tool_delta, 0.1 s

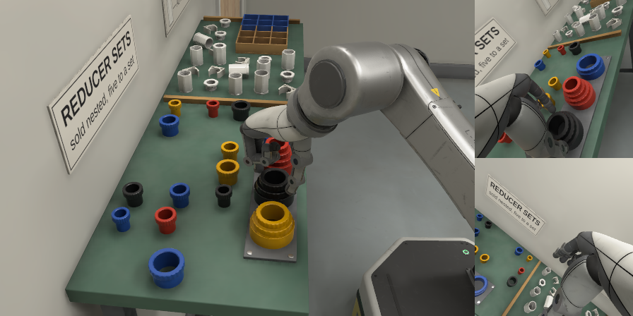R 88 154 784, 0 100 0, -100 0 2, 104, tips 9 -10 133, 25 112 135, 7 113 135, -11 113 131. L 55 418 504, 0 100 0, 70 0 -71, 33, tips 13 -16 134, 17 -84 136, 7 -48 70, -11 -46 62. Camera 469, 0 61 79, 100 0 0

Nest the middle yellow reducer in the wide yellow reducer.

R500500500500500500500 L499498487500500501501t500499500i499500500m500500507r500501507
